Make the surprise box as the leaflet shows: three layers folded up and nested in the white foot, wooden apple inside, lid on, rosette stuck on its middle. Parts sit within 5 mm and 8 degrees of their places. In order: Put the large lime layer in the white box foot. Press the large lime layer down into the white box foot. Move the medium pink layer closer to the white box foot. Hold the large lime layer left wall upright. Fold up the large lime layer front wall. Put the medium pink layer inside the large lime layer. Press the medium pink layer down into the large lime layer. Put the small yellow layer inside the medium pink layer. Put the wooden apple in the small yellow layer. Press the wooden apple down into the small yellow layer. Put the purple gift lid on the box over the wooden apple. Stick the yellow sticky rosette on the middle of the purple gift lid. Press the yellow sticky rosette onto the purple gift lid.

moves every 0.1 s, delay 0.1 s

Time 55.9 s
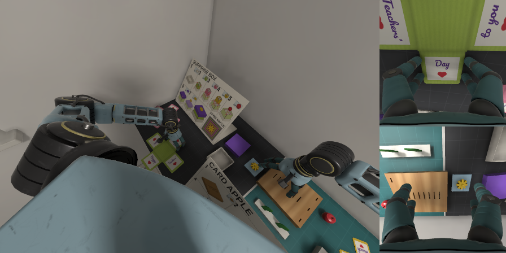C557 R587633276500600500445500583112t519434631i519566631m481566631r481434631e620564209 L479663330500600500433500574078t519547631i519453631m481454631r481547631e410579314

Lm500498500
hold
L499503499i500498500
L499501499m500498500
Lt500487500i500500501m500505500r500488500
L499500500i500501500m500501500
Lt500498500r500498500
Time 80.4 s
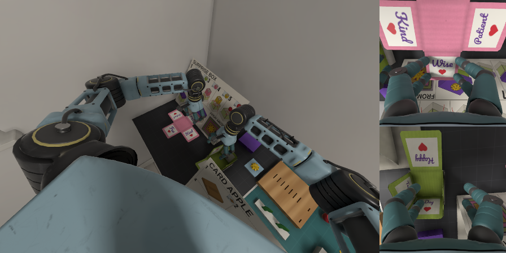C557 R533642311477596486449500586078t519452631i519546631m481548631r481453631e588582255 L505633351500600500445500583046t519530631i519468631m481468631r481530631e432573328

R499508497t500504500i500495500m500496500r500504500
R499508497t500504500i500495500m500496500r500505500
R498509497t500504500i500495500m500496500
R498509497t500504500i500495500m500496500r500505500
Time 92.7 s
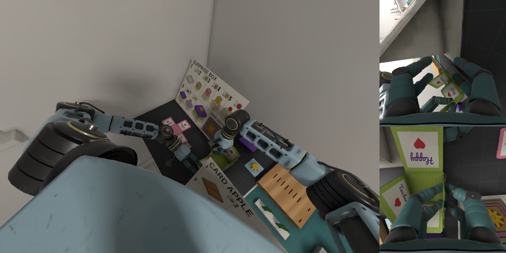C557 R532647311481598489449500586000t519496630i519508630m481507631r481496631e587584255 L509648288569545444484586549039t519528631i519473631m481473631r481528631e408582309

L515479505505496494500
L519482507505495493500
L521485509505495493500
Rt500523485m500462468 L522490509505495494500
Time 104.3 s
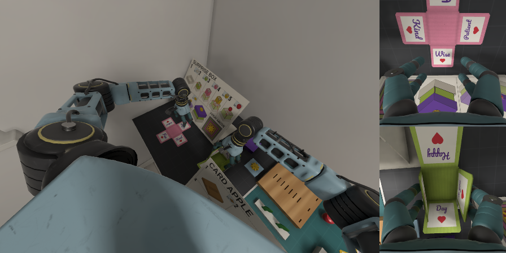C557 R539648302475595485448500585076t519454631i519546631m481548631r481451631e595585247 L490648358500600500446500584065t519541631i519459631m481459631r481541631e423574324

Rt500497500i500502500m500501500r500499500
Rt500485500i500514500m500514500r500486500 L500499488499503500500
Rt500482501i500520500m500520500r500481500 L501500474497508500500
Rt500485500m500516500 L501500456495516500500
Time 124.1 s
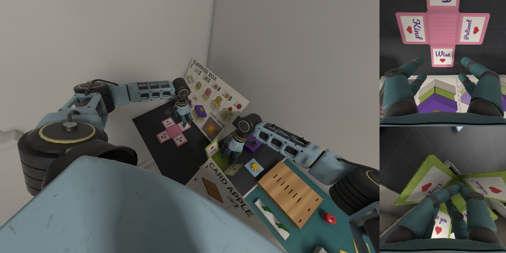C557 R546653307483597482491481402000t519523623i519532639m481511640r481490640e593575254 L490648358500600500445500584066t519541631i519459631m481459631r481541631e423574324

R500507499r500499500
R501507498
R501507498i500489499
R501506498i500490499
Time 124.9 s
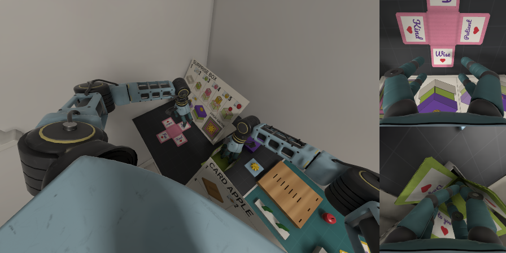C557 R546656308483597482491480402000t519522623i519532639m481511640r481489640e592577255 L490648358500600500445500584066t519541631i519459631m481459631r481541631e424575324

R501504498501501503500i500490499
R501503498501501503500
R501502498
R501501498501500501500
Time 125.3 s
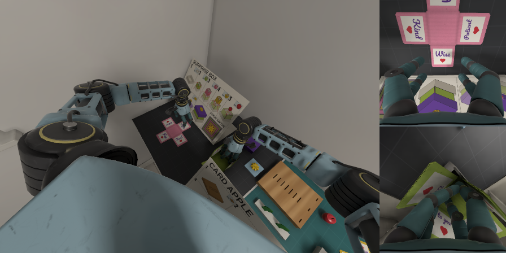C557 R546657307479596482491480402000t519522623i519532639m481510640r481489640e593578254 L490648358500600500445500584066t519541631i519459631m481459631r481541631e423574324

Ri500489499
Ri500487499
Ri500485499
Rt500505495i500482499
Ri500480499
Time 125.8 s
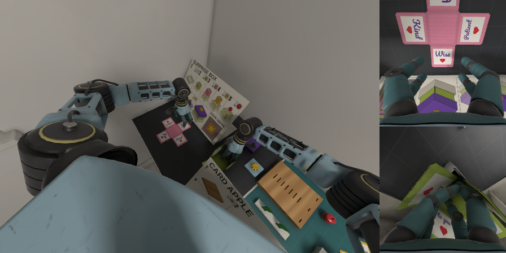C557 R547657307478596483491481402000t519522623i519531639m481510640r481489640e593578253 L490648358500600500445500584066t519541631i519459631m481459631r481541631e423574324

Ri500482499
Ri500490500
Ri500492499
R500499499500501500500i500493499 L500498497t500506500i500494500m500494500r500506500
R499497500500507499500t500507495r500501500e501496501 L502492489t500512500i500488500m500488500r500512500
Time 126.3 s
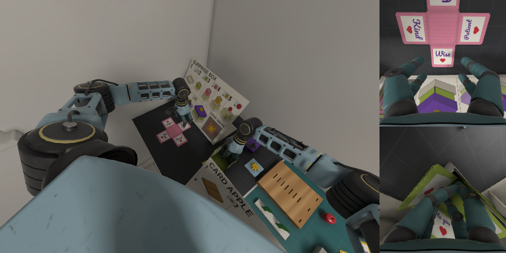C557 R547657307478596483491481402000t519521624i519530640m481510640r481489640e593578253 L490648358500600500445500584066t519541631i519459631m481459631r481541631e423574324

R499495501499515497500i500491499 L504483479499500500500
R500492501498521496500 L507475465495501502500
R501490500498524496500i500491499 L508471454490501504500
R502486501498523497500 L507476447485502506500
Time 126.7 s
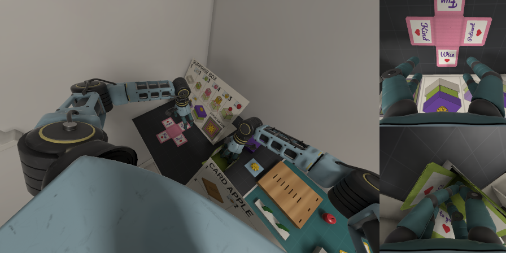C557 R546656308479597485478480404000t519522623i519531639m481510640r481490640e594577253 L491644352500600499446501584088t519553631i519448631m481448631r481552631e422573324

R504483502499520497500r500499500 L505483443481502508500
R509475508502514498500 L503492441479503509500
R515469514505510499500 L502498440477503509500
R524471522508506502500i500490499 L501501440477503510500e516511502
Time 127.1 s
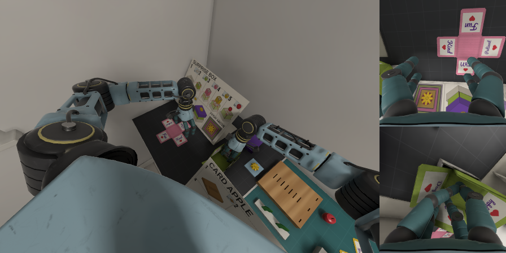C557 R547651309479597489456480412000t519522623i519532639m481510640r481490640e596575252 L493637335492598481447512584090t519553631i519447631m481447631r481552631e424574325

R529477528511505504500t500506496 L501503440477502510500e516513501
R532486533513504506500 L502503441479502509500e517514500
R531493534513503506500t500505496 L504504444480502508500
R525503532510502506500 L506504451484502507500
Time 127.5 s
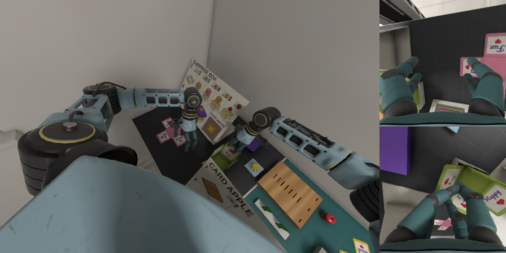C557 R555643318475597500451488414000t519523623i519532639m481510640r481489640e600572250 L493638316482589459447526581090t519553631i519447631m481447631r481553631e428578325

R518513528 L508504460488502505500
R509521520502500504500t500505495i500490500 L511504467492501503500
R503523513499500503500 L513505471494501502500
R499524506498500503500 L515505474
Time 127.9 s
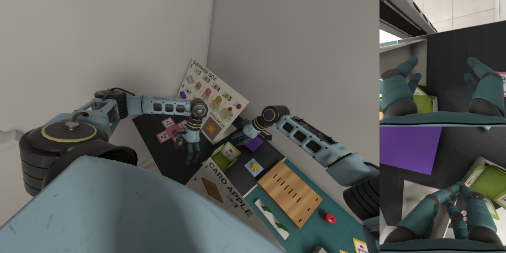C557 R562646328470595508450492414000t519523623i519532639m481510640r481489640e597574251 L495639302475581447447535577090t519553631i519447631m481447631r481553631e433582324

R498522503498500503500 L515505478
R498516500t500505496 L511503484
hold
Ri500490499
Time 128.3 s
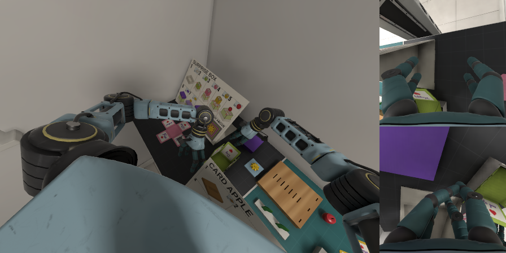C557 R562653330466594506451487414000t519522623i519532639m481510640r481489640e592578254 L499641294474579444447537576090t519553631i519447631m481447631r481553631e438586323

R499500499500500500500
L500500499
hold
hold
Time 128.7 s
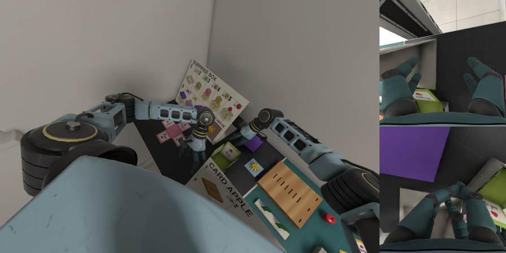C557 R562654330466594506451487414000t519522623i519532639m481510640r481489640e591578254 L500641293474579444447537576090t519553631i519447631m481447631r481553631e439586323

hold
hold
Rt500506496
Ri500490499
hold
Rt500505496i500490499
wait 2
R499500499t500505495i500490500 L500502500
R499501498 L502505501
R497503497499500501500 L504507503
R496505496499500502500 L505506504
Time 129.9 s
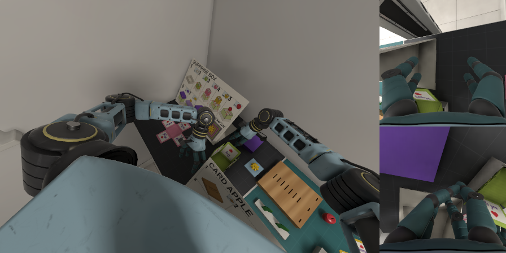C557 R562654330466594506451487414000t519523623i519532639m481510640r481489640e591579255 L500642294474579444447537576090t519553631i519447631m481447631r481553631e439586323

R495506495498500503500t500505496 L506505504
R493506493497500504500 L505504503
R491506492496501505500i500490499
R490505490496500505500 L502501501
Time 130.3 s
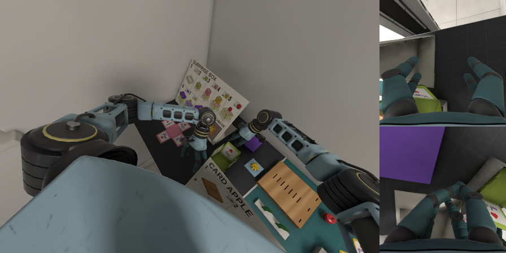C557 R560656329463593504451484414000t519522623i519532639m481510640r481489640e590580255 L502644295474579444447537576090t519553631i519447631m481447631r481553631e441587323

R489504490496500505500e496502501 L501500500
R489503490497500504500t500505496i500490499
R490502491497500504500
R491501491
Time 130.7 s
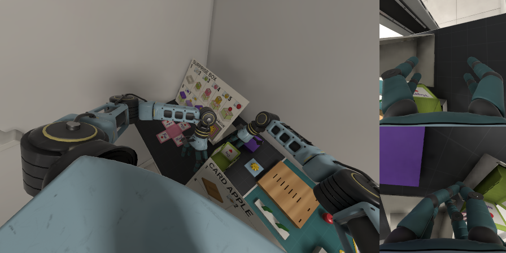C557 R557658326458591500452478415000t519522623i519532639m481510640r481489640e589581255 L503644296474579444447537576090t519553631i519447631m481447631r481553631e441587323

R492500492498500502500i500488499 L500501499
R493499493i500489499 L501502500
R494499494i500490500 L501503500
R495500494t500505495 L502503501
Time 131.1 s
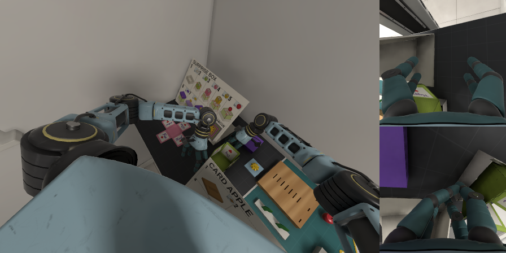C557 R554658324456590498453474416000t519522623i519531639m481510640r481489640e589582254 L503644296474579444447537576090t519553631i519447631m481447631r481553631e442587323

R495500495 L503504501
R495500495i500491500 L503504501m500500499
R494499495 L503504501
R495500495 L502504501
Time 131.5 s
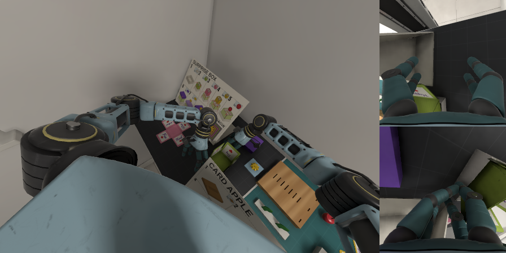C557 R552658323456590497453474416000t519522623i519531639m481510640r481489640e590582253 L503646296474579444447537576090t519553631i519447631m481446631r481553631e443588323

R495500495t500506496i500491499 Lm500501500
Ri500491499 L501503500
R498499497i500489499 Lm500501501
Rt500506495i500487499
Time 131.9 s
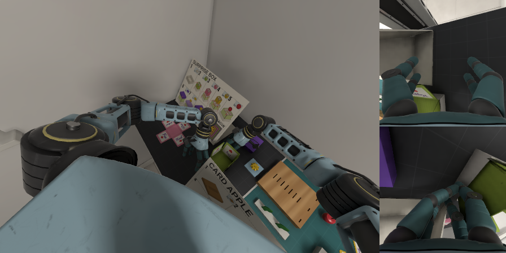C557 R551658322456590497453474416000t519522624i519531639m481510640r481489640e591582252 L504647297474579444447537576090t519553631i519447631m481446630r481553631e443588323

Ri500490499
Ri500491500 Lm500502501
Rt500506494i500492500
hold
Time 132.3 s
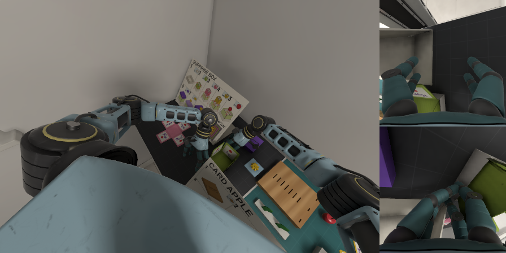C557 R551658321456590497453474416000t519521624i519530639m481510640r481489640e591582252 L504647297474579444447537576090t519553631i519447631m481446631r481553631e443588323

Ri500492500 Lm500503500
hold
L501500500
Rt500507495 L502502501
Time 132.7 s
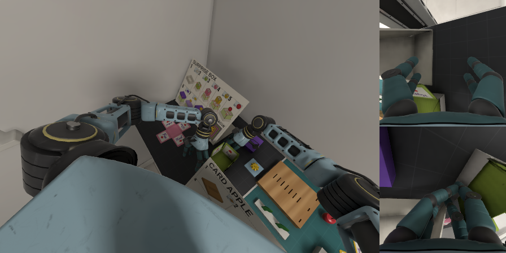C557 R551658321456590497453474416000t519521624i519530640m481510640r481489640e591582252 L504647297474579444447537576090t519553631i519447631m481447631r481553631e443588323

L502503501m500502501
Ri500492499 L503503501
L503502501
L504501502
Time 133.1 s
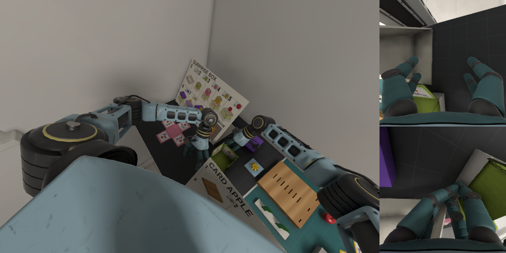C557 R551658321456590497453474416000t519521624i519530640m481510640r481489640e591582252 L505648298474579444447537576090t519553631i519447631m481447631r481553631e444588323

L504500503
L505499503
Ri500492500 L506498504
R499500499t500506494 L507497504
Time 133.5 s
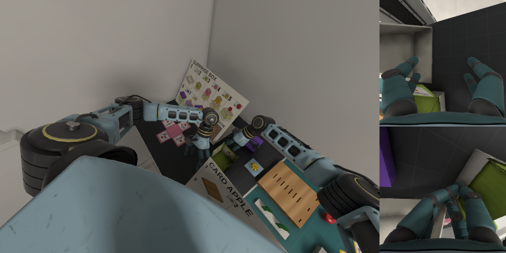C557 R551658321456590498453474416000t519521624i519530639m481510640r481489640e591582253 L506648299474579444447537576090t519553631i519447631m481445631r481553631e446588323

L508497505m500505501
Ri500492500 L508498505
L509499506m500506501
L509501506
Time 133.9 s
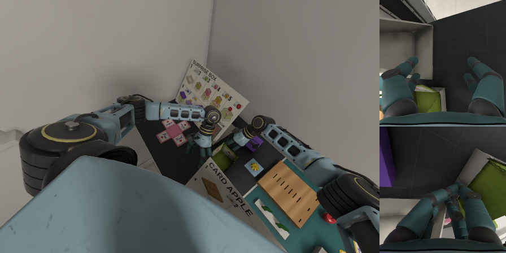C557 R551658322456590497453474416000t519521624i519530640m481510640r481489640e591582253 L508647300475579444448538576090t519553631i519447631m481445631r481553631e447588324

L509502506m500507501
Rt500507495i500493499 L509504506
L509504505m500507501
L508502505
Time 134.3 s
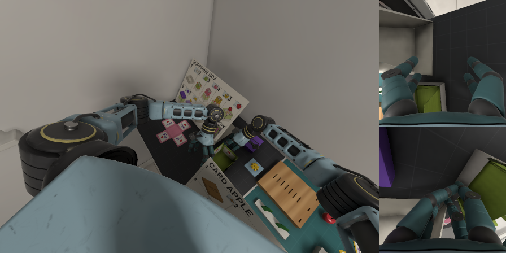C557 R551658321456590497453474416000t519520624i519530640m481510640r481489640e591582252 L511647302475579444447538576090t519553631i519447631m481448631r481553631e451588324

L506502504
L505502503m500501500
L504502502m500499500
Ri500491499 Lm500498500
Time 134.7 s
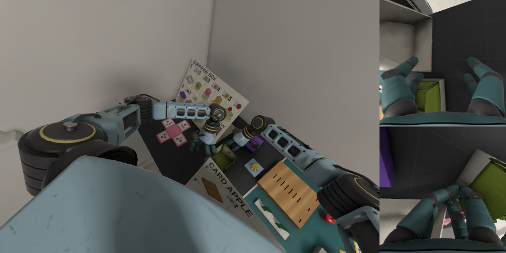C557 R550658321456590497453474416000t519521623i519531639m481510640r481489640e591582252 L513648304474579444447537576090t519553631i519447631m481451632r481553631e453588323

Rt500506496 Lm500497500
Lm500497500
Lm500497499
hold
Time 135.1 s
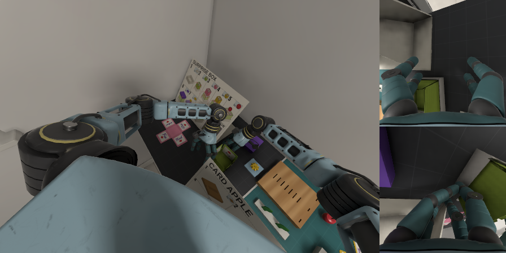C557 R550658321456590497453474416000t519522624i519531639m481510640r481489640e591582252 L514648304474579444447537576090t519553631i519447631m481449632r481553631e454588323

Lm500498499
Rt500505495
Ri500491500 L499499499
R500499499501499499500 L498498498m500499500
R502498500 L496497496
R506494503502499497500 L493495493
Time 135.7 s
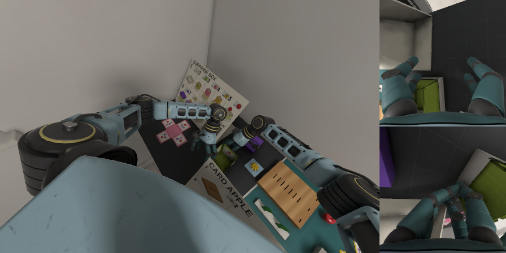C557 R550658321456590497453474416000t519522623i519532639m481510640r481489640e591582252 L514648304474579444447537576090t519553631i519447631m481446631r481553631e454588323

R510489506502500496500t500506496 L489493492m500501500
R511479506502501493500 L481490496
R511469504502503491500i500490499 L474487504501500500500
R509456500501506488500i500490499e519472500 L468486520505499498500
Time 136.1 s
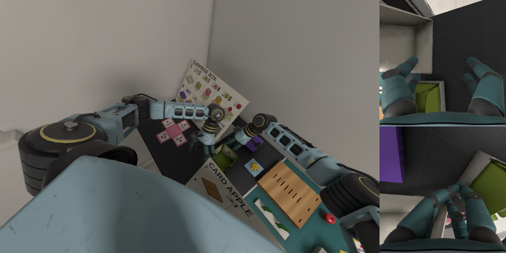C557 R553655323460591499452478415000t519522624i519532639m481510640r481489640e592580253 L511646303474579444447537576090t519553631i519447631m481446631r481553631e450588324

R507447496499508486500e520466498 L467486535511498495500t500494500i500506500m500507500r500494500
R500445487498510485500e518464500 L469488548517498493500t500496501i500505501m500506501r500495501
R491451477496512483500i500490499 L472490555521498491500t500485500i500523500m500524500r500477500
R480467466495514483500t500505496 L476493558524497490500t500495500i500504500m500506500r500495500
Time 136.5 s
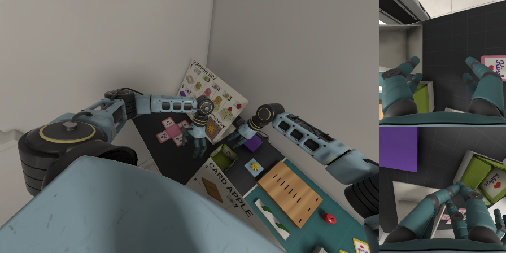C557 R556640322473596502443486419000t519522623i519532639m481510640r481489640e599570252 L501642312479585452447532579082t519549631i519451631m481451631r481549631e438582325

R471483458495516483500 L479497560526497490500t500496499i500503499m500503499r500497499
R468495457496515486500i500490499 L482503561526497490500t500499499i500498499
R468501461498512489500 L485508561526498491500t500499500m500499500
R474506469499509492500 L488513560523498492500
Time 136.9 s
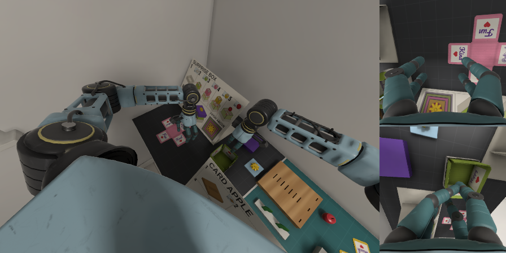C557 R549632311492600500429495430000t519523623i519532639m481510640r481489640e601564252 L494642332491597476447515583067t519542631i519458631m481459631r481541631e426575325

R480508477 L490514557519498493500
R488507486500503497500t500505495i500490500 L493514549
R494504492 L495511539507499497500
L497507524
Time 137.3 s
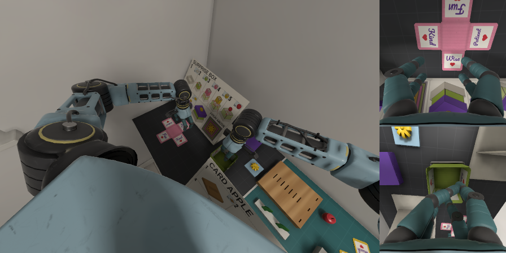C557 R542634303500600500423500436000t519523623i519532639m481510640r481489640e599565254 L491646352499600497446502584066t519542631i519459631m481459631r481542631e423574324

Rt500505496
R500500498 L500500503501500500500
hold
hold
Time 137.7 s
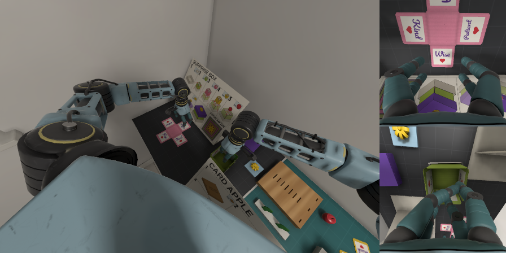C557 R541635302500600500423500437000t519522623i519532639m481510640r481489640e599565254 L490648358500600500445500584066t519542631i519459631m481459631r481542631e423574324

Ri500490499
hold
R500501499 L500502499t500499500i500502500m500502500r500498500
R501509499 L500511498i500501500m500501500r500499500
R502519499 L500521498
R503528498t500506496e496511500 L501528498
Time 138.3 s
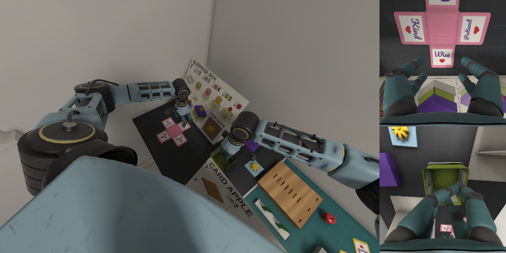C557 R541636302500600500423500437000t519522623i519532639m481510640r481489640e599566254 L490650358500600500445500584065t519541631i519460631m481460631r481541631e424575324

R502534499i500490499e494513501 L500530498
R501538498e493515501 L500526498
R501539499t500505496i500490499 L500520498
R500535498 L500516498
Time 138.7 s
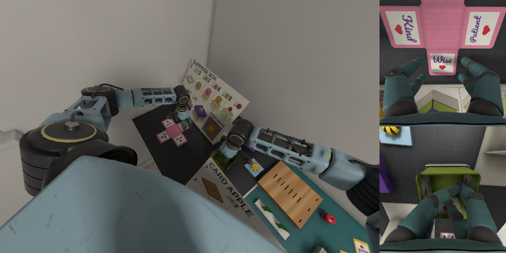C557 R542647302500600500423500436000t519523623i519532639m481510640r481489640e597569254 L490659358500600500445500584065t519541631i519460631m481460631r481541631e426578324

R500530498 L500513498
R500523498t500505495i500490500 L500509498
R501518499 Lt500494500i500506500m500506500r500494500
R501514499 Lt500488500i500512500m500512500r500488500
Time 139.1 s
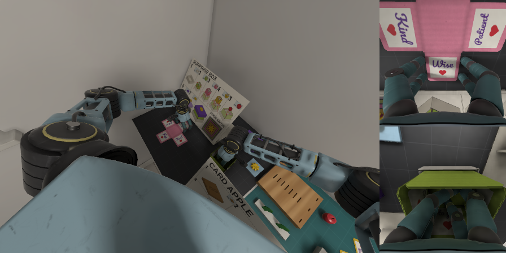C557 R542657302500600500423500436000t519523623i519533639m481510640r481489640e595574254 L490663358500600500445500584064t519541631i519460631m481460631r481541631e427580323

R501512499 Lt500488500i500512500m500512500r500488500
R500509499t500505496 Lt500498500i500504500m500504500r500496500
R500506499 Lt500494499i500510499m500510499r500490499
R500500499i500490499r500501500 Lt500493499i500511498m500511498r500489498
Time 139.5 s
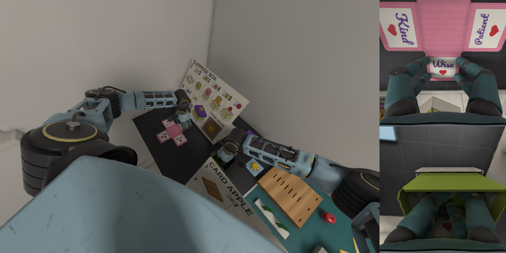C557 R542659303500600501423500436000t519523623i519532639m481510640r481489640e594576255 L490663358500600500445500584046t519532631i519469631m481469631r481532631e427580324

R500493499
R500484499
R500475500t500505496i500490499
R501472500
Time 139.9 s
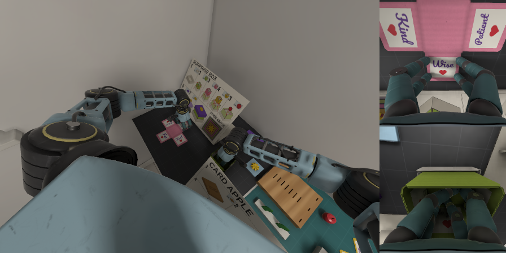C557 R542658302500600500423500436000t519522623i519532639m481510640r481490640e595575254 L490662358500600500445500584046t519531631i519469631m481469631r481531631e427580324

R500473499
R500471499
R501466499 L500501499
R506462497i500490500e510480498 L502495497
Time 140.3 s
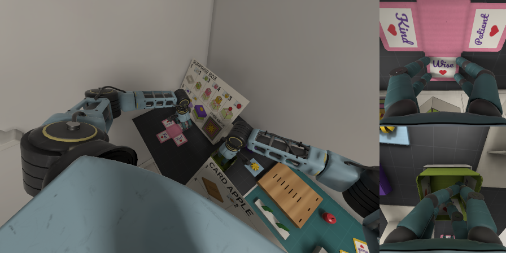C557 R542647303500600501423500436000t519522623i519532639m481510640r481490640e597571254 L490662358500600500445500584046t519531631i519469631m481469631r481531631e427580324

R513461496e514478494 L504486493
R526469492e521480485 L507471489
R539480487e526486475 L507459483500499500500
R551489483e530488466 L506454470500497500500
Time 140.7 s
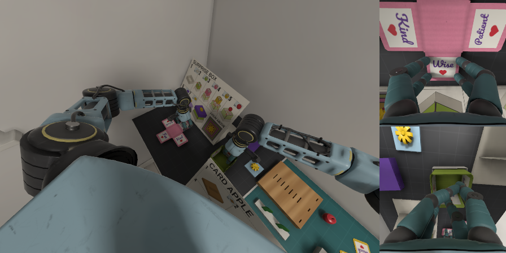C557 R545637301500600501423500436000t519522623i519532639m481510640r481490640e601565251 L491659356500600500445500584046t519531631i519469631m481469631r481531631e426579323

R558493481i500490499 L504457456500496500500
R562496480 L506462444500495500500
R563496480 L511467439500494500500
R562497481 L523470443499494501500
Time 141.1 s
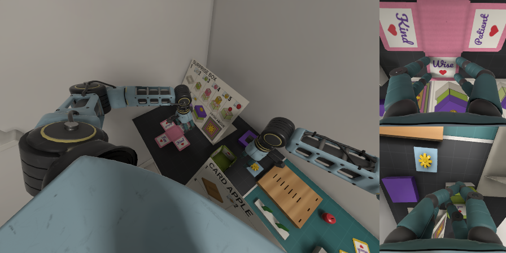C557 R565634296500600501423500437000t519522623i519532639m481510640r481490640e611562239 L493644342500600501442499581046t519531631i519469631m481469631r481531631e421574323

R560497482 L534472451499494501500
R551497485 L538476463e533509512
R541498488i500490499 L534481474499497500500
R525498492 L522488484
